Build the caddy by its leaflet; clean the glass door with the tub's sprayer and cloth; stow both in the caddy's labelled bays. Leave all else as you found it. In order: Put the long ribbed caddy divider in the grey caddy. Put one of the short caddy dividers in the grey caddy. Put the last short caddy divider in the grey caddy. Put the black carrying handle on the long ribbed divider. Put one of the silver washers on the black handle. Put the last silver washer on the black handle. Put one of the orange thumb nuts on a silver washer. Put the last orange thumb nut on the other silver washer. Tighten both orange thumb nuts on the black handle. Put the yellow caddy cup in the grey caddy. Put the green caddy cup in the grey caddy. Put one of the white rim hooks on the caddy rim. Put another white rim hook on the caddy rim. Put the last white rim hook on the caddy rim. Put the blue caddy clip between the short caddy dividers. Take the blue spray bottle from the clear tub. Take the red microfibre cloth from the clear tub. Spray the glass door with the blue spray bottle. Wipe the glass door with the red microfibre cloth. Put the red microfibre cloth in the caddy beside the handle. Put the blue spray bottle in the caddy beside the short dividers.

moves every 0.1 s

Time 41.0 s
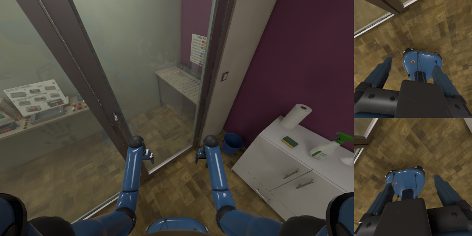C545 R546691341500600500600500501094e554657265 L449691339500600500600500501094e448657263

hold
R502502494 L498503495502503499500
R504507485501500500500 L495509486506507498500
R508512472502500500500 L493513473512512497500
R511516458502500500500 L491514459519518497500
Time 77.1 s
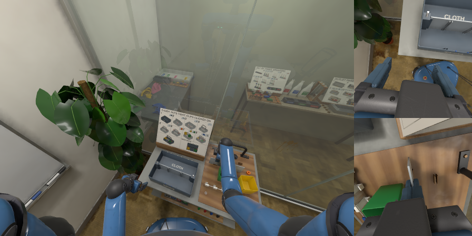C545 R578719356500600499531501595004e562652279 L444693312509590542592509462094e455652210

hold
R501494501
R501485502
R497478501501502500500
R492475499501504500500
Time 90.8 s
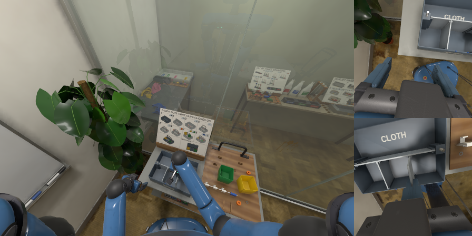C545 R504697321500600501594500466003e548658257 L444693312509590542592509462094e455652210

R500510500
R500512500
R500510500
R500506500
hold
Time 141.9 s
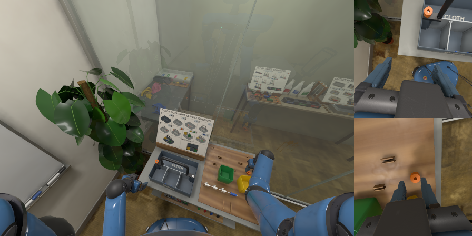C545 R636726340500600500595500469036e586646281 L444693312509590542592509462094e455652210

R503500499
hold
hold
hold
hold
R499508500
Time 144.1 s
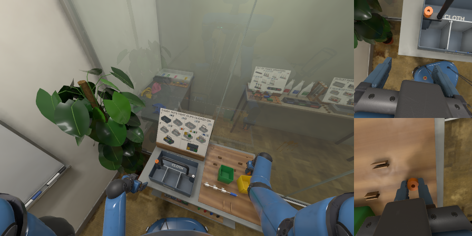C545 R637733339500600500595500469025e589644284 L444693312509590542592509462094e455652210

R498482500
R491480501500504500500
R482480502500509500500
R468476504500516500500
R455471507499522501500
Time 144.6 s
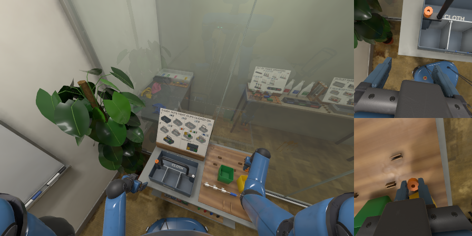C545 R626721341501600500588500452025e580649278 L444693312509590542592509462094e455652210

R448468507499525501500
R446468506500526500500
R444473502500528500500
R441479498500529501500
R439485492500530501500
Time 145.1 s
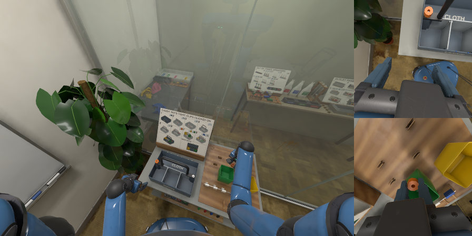C545 R596706342501600500552500415025e566655269 L444693312509590542592509462094e455652210

R439491489500531501500
R438495487500532501500
R438496485500532501500
R438496485500532501500
R438496485500532501500
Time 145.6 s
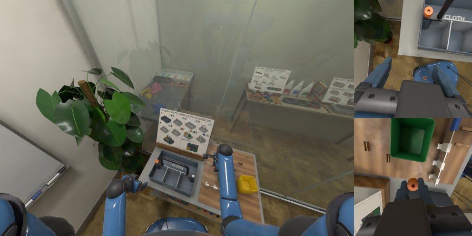C545 R562703334501600500495500400025e557658256 L444693312509590542592509462094e455652210

R438496486500532501500
R439496486500531501500
R444497487500529501500
R452498488499525501500
R465502492499518501500
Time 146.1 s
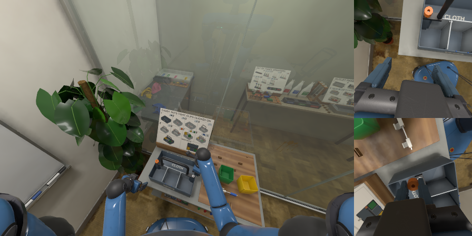C545 R533701327501600500446500416025e554659252 L444693312509590542592509462094e455652210

R478507495500511501500
R489512498500506501500
R497514499
R500510500
hold
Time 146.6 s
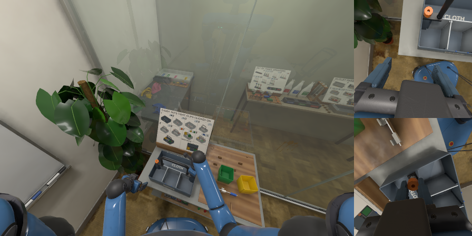C545 R529706326500600499439499420025e554659251 L444693312509590542592509462094e455652210

hold
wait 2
R499500500
R499501500
R499502500
R499502500
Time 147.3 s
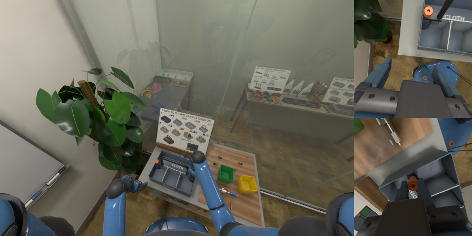C545 R529707326500600500440500420025e554659251 L444693312509590542592509462094e455652210

R500504499
R500505499
R500506500
R500505500
R500505500
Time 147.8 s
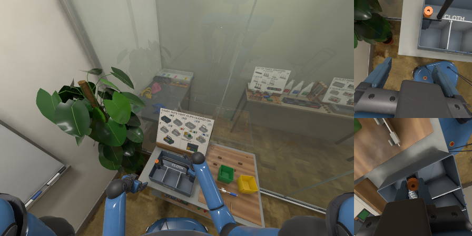C545 R529710326500600500440500420025e554659251 L444693312509590542592509462094e455652210

hold
hold
hold
R500500501500500500511 L501495502499496498460
L502491504497490496460
L504496509495481494460
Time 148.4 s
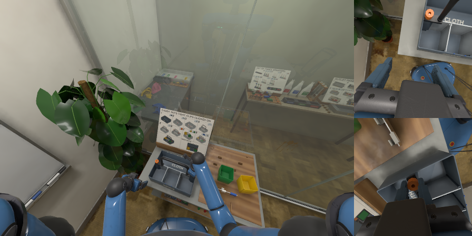C545 R529710326500600500440500420030e554659251 L445691313509591541595505469084e454652212

L505503513493473491460
R500500500501502503500 L506506514492469489466
R500500500502503507500 L507506513492468488500
R500500499503504509500 L508505513492468488500
R500500499504505509500 L508505513491468488500
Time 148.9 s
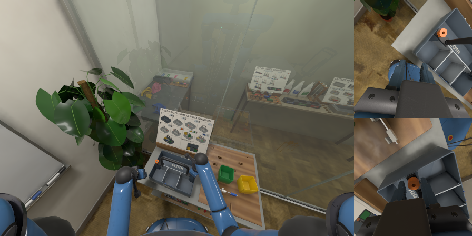C545 R529710326491600502437496423036e555659248 L448694320506595532595485526036e449656223

R500500499503504508500 L507505513491468489500
R500500500502499506500 L507506514492468489500
R500501500505479502500 L508506514492468488500
R500500500508457499500 L508505514492468488500
R500500500509448497500 L507504514492468490500
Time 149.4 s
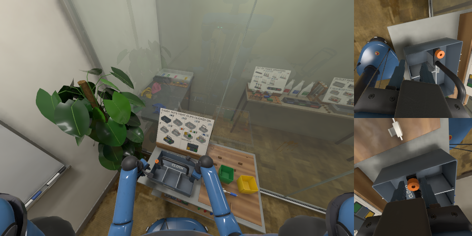C545 R529710326482598506462499407036e556659244 L452697328511597522558476578036e448658237

R500500500510447496500 L507504514492468492500
R500500500510446496500 L507504514491467493500
R500499500510446497500 L507503514491467495500
R500499500509446497500 L507502514491467497500
R500500500509447496500 L506502514491466497500
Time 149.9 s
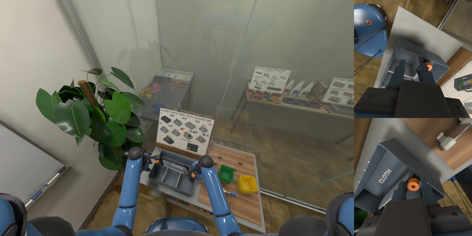C545 R529710326482598506559516421036e556659244 L456699336512599513498488599036e448659250

R500500500510447496500 L506502513490466497500
R500500500510446497500 L506502513490467498500
R500500500510446497500 L506502514490467498500
R500500500510447496500 L507502514491466498500
R500500500510447496500 L507502514491466497500
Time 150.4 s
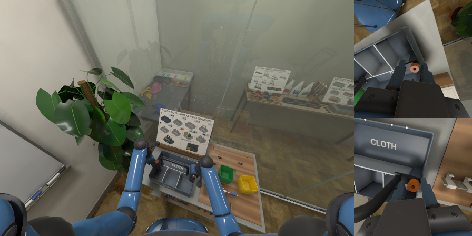C545 R529710326482598507598517513036e556659244 L459700343512599501438506578036e449657264

R500499500509446496500 L507501513491467497500
R500499500509446496500 L507501512491470498500
R500500500510447497500 L506503510492475498500
R500500499510447497500 L506510506495484499500
R500500499510446496500 L505517503498492500500
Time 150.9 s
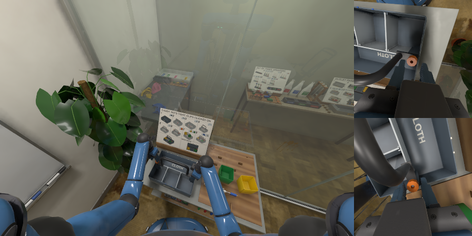C545 R529710326482598506540501592036e556659244 L463703349517598493409518537036e449654273

R500500500510446496500 L504519500500496500500
R500499500510446496500 L503516499
R500499500510446496500 L502510498
R500500500509446496500 L500503499
R500500500509447497500
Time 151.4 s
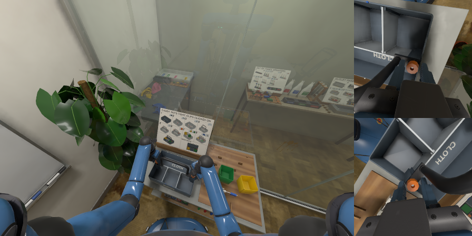C545 R529710326483598506442485580036e556659245 L464710349517598494408519534036e450654273

R500500500510447497500
R500500500510446497500
R500500499509450497500
R500499500506469498500
R500499500
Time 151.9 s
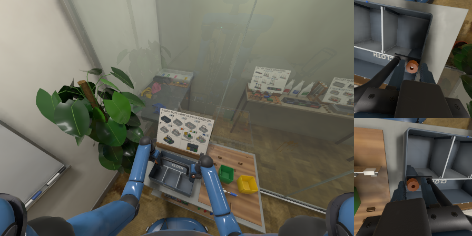C545 R529710326482598506402482504036e556659244 L464710349517598494408518534036e450654273

hold
R500500500500500500500
hold
hold
R500500500500500500464 L500500500500500500464
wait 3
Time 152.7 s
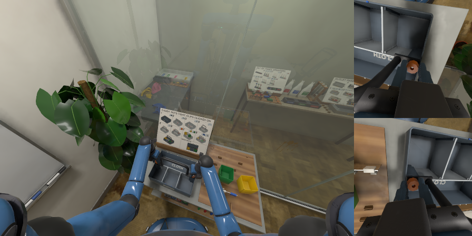C545 R528710326482598506402482502026e556659244 L464710349518598494408519534027e450654273

hold
L499500500500500500500
R500499499499504500500 L500500500501504499500
R500500499496525501500 L500500500504524498500
R500500499492546503500 L500500500508546497500
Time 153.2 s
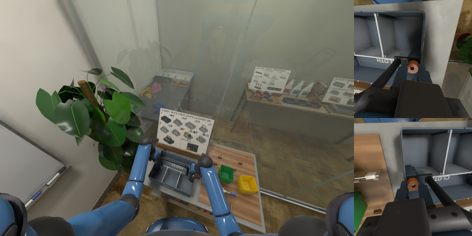C545 R529710326483598507406482528026e556659244 L465710349517598494420518557026e450654273

R500500499490555505500 L500500500510555496500
R499500499489556505500 L500500500510557495500
R499500500490556505500 L500500500510557496500
R499500500490557505500 L500500500510557496500
R499500500490557504500 L500501500510557496500
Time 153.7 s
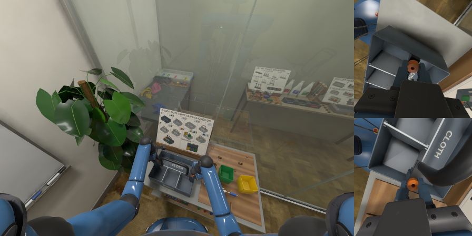C545 R529710326482598506482490598025e556659244 L464710349518598493514504599025e449654273

R499500500490557504500 L500501500510557496500
R499500501490557504500 L500501500511557496500
R499500501490557504500 L500500500511557495500
R499500501489557505500 L500500500511557495500
R499500500489557505500 L500500500511557495500
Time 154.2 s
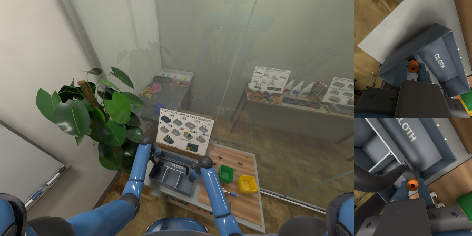C545 R529710326483598507579509561025e556659244 L464710349517598493594487533025e450654274

R499499500489557505500 L500501500511557495500
R499500500489557506500 L500501500511557494500
R499500501489557506500 L500501500511557494500
R500500501489557506500 L501501500510557495500
R500500501490557505500 L501501500510557495500
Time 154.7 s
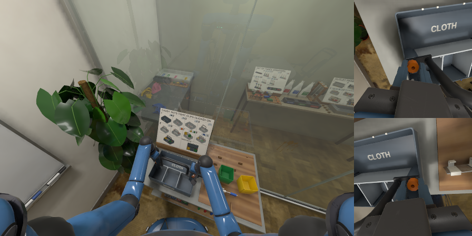C545 R529710326483598506589518457025e556659245 L465710349517598494570483430026e450654273

R500500501490557505500 L501501500510557495500
R500500500490557505500 L501501500510557496500
R500501500490557505500 L501501500510557496500
R500501500490558504500 L501502500510557496500
R500501500490557503500 L501502500510557496500
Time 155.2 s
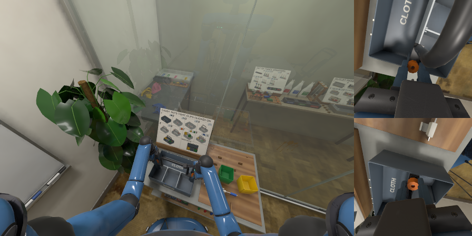C545 R528710326482598506500507400025e556659245 L464710349518598493469499405025e450654274

R501501500490557503500 L501501500511557496500
R501501500490557504500 L501501500511557495500
R500500499489557504500 L501501499511557495500
R500500499489553504500 L501500499511553495500
R500500499493533503500 L501501499507533497500
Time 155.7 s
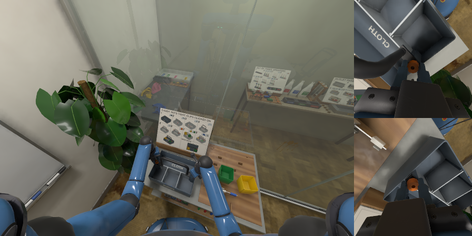C545 R528710326483598507416490447025e556659244 L464710349517598493404515477025e450654273

R500500499497511502500 L501501499503511498500
hold
hold
L500500500500500500500
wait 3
R500500499499500502510 L500500500500500500510
L500500500500500500509
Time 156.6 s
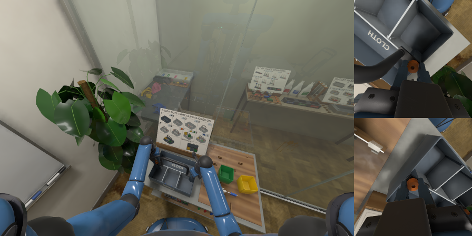C545 R529710326483598507414489451025e556659244 L464710349516598493403515482025e450654273

R500500499499500501500
hold
hold
hold
hold
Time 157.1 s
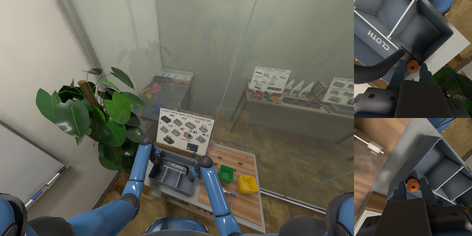C545 R528710326483598507414488451035e556659244 L464710349516598493403515482034e450654273

hold
R500499500501491500500 L500500500499490499500
R500500500505469498500 L500500499495468500500
R500500500509451497500 L500500499491451503500
R500500500511444497500 L501500499489444504500
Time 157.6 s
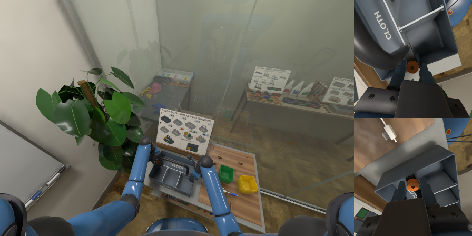C545 R529710326482598506450496413035e556659244 L465710349518598493426509434034e450654273

R500499500511443496500 L501500500490443504500
R500499500510443496500 L500500500490443504500
R500500500510443496500 L500500500490443504500
R500500500510443496500 L500500500490443504500
R500500500510443496500 L500500500490443503500
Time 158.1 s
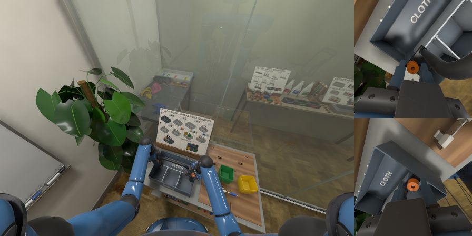C545 R528710326483598506554515417035e556659244 L465710349518598494525490404034e450654273

R500500500510443496500 L500499500489443503500
R500500500510443497500 L500499499489443504500
R500500500510443497500 L500500500489443504500
R500500500510443496500 L500500500490444504500
R500499499511443496500 L500500500490444504500
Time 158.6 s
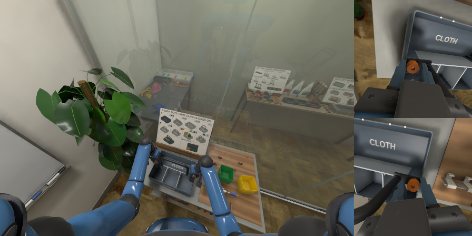C545 R528710326482598506598517512035e556659244 L465710349518598494596481479034e450654273

R500499499511443496500 L500500499490443504500
R500500500510443496500 L500500500490443504500
R500500500510443496500 L500499500490443504500
R500500500510444496500 L500499500490443503500
R500500500510444496500 L500500500490443503500
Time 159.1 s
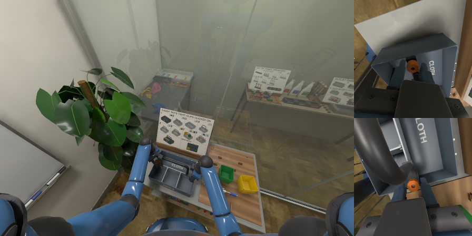C545 R528710326482598506535500594035e556659244 L465710349518598494562494578034e450654273

R500500500510443496500 L500500500489443504500
R500499500510442496500 L500500500489443504500
R500499500510443497500 L500500500490443504500
R500500500511443497500 L500500499490443504500
R500500500511444496500 L500499499490444504500
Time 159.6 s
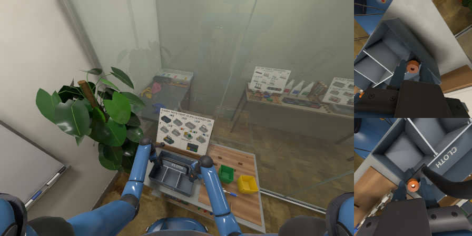C545 R528710326482598506433483572035e556659244 L465710349518598493460513591034e450654273

R500500499510444496500 L500499500490443504500
R500500499510443496500 L500500500490443504500
R500500500509452497500 L500500500491452503500
R500499500505474498500 L500500500495474502500
hold
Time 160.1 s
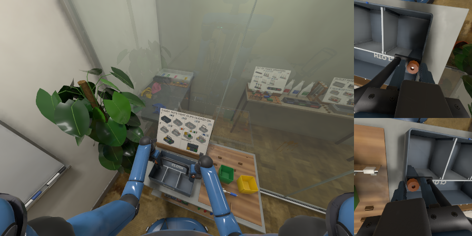C545 R528710326483598507402482503035e556659244 L465710349518598493408519534034e450654273

R500500500500499500500
hold
hold
R500500500500500500465 L500500500500500500466
hold
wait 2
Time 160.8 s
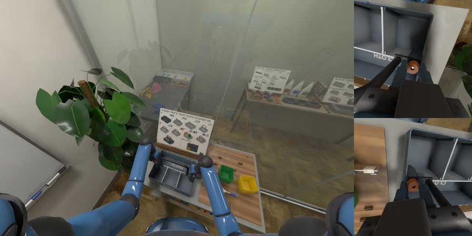C545 R529710326483598506402482502026e556659244 L464710349518598493408519534027e450654273

hold
hold
R499499500498509501500 L500499500502509499500
R500499500495532503500 L500499500506531497500
R500499500492550504500 L500499500509549496500
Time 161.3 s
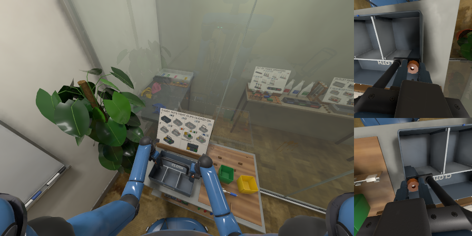C545 R529710326483598507408482534026e556659244 L464710349517598494424517562026e450654273

R500499500490556505500 L500499500510556495500
R500500500490556505500 L500499500510557495500
R499500500490557505500 L500499500510556496500
R500500500490557505500 L500500500510556496500
R500500500490557504500 L500500500510557496500
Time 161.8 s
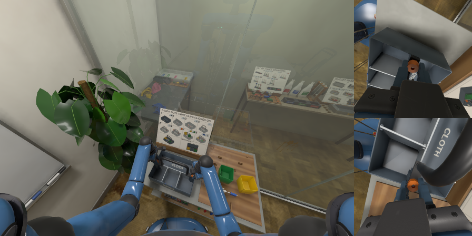C545 R528710326482598506489492599025e556659245 L464710349518598494521503598024e449654273

R500500500490557503500 L499500500510557496500
R500500500490557503500 L500500500511557496500
R500500499490557504500 L500500500512557496500
R500500499489557505500 L500499500512557495500
R500500499488557505500 L500500500511557495500
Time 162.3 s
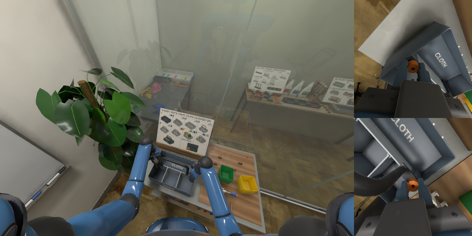C545 R528710326483598508583510555025e556659244 L464710349517598493595485527025e450654273

R500500499488557505500 L500500500511557495500
R500500499489557506500 L500500500511557495500
R499500499489557506500 L500500500511557494500
R499500499489557506500 L500500500510557495500
R499500499489557506500 L500500500510557495500
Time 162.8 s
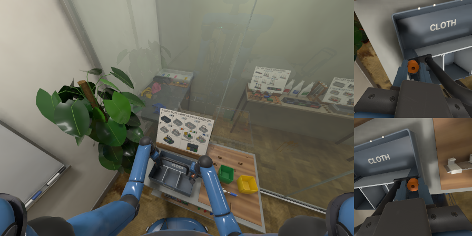C545 R528710326483598507585518451025e556659244 L464710349517598494565484426025e450654273

R499501499490557505500 L501500500510558495500
R499501499490557505500 L501500500510557496500
R499501499490557505500 L501500500510557496500
R499501499490557505500 L500501500510557496500
R499501499490557504500 L500501500511557496500
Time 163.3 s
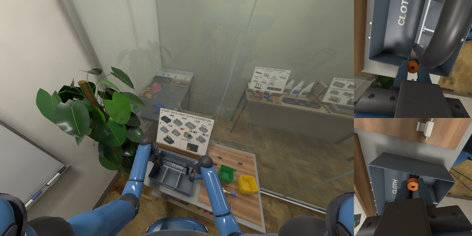C545 R528710326482598507494506400025e556659244 L464710349518598493463500407024e450654273

R500501499489557504500 L500501500511557496500
R500501499489557504500 L501500500511557495500
R499500499489557504500 L501500500512557495500
R499500499490548504500 L500500500510548495500
R499500499494526504500 L500500500506526496500
